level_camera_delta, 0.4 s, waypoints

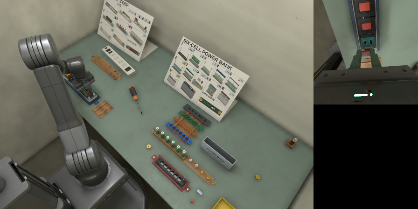R -382 1050 763, 0 100 0, 72 0 70, 23. Base. Camera 1944, 1 84 54, 100 -1 0

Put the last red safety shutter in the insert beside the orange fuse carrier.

R390482616500498500490 B500500500
